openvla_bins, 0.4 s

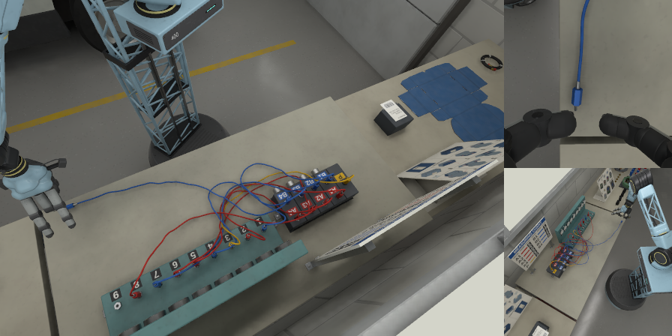R -639 96 800, -5 53 85, 49 75 -44, 22, tips 0 -24 158, 30 124 157, 0 22 160, -30 125 157. Base. Camera 907, 6 -44 -89

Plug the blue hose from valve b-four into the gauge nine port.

119 130 145 130 127 127 38 128 128 128 128 128 128 128 128 128 128 128 128 128 128 128
